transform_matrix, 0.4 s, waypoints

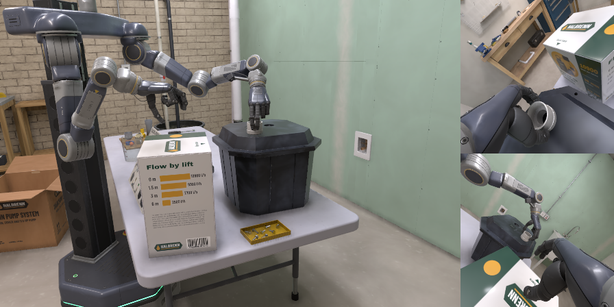R 420 -142 935, 30 29 -91, 66 63 42, 67, tips 15 6 125, 24 88 125, 7 87 125, -10 40 66, -21 39 59. L 631 98 855, -1 0 -100, -29 96 0, 55, tips 15 -12 125, 24 -82 125, 6 -82 125, -10 -41 61, -22 -40 55. Base. Camera 953 -1107 1107, -32 91 -28, 95 32 -4
right matrix: -0.690 0.657 0.304 0.420 0.723 0.625 0.293 -0.142 0.002 0.422 -0.907 0.935; gripper: 0.067; thumb: 0.015 0.006 0.125; index: 0.024 0.088 0.125; middle: 0.007 0.087 0.125; ring: -0.010 0.040 0.066; little: -0.021 0.039 0.059
left matrix: -0.958 -0.288 -0.007 0.631 -0.288 0.958 0.001 0.098 0.006 0.003 -1.000 0.855; gripper: 0.055; thumb: 0.015 -0.012 0.125; index: 0.024 -0.082 0.125; middle: 0.006 -0.082 0.125; ring: -0.010 -0.041 0.061; little: -0.022 -0.040 0.055
base: 0.000 0.000 0.000

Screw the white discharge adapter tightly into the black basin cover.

right matrix: -0.690 0.657 0.303 0.420 0.723 0.625 0.293 -0.141 0.003 0.422 -0.907 0.935; thumb: 0.016 0.005 0.124; index: 0.024 0.087 0.126; middle: 0.006 0.087 0.124
left matrix: -0.444 -0.896 -0.006 0.631 -0.896 0.444 -0.002 0.098 0.005 0.005 -1.000 0.854; gripper: 0.060; thumb: 0.015 -0.009 0.125; index: 0.024 -0.084 0.125; middle: 0.006 -0.084 0.125; ring: -0.010 -0.041 0.063; little: -0.021 -0.040 0.058
